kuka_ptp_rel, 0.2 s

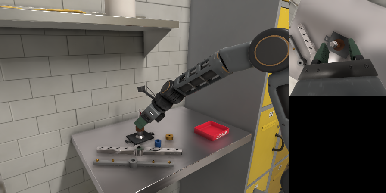R joints 6 17 108 46 23 118, 600 -3 81, 63 21 -74, 32 -95 0, 56. Torso joints 347. Base. Camera 128 520 400, 63 -72 -29, -75 -66 -1

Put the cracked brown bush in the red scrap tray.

PTP_REL {A1 -0.59, A2 2.59, A3 -1.69, A4 1.25, A5 -1.23, A6 -0.67}
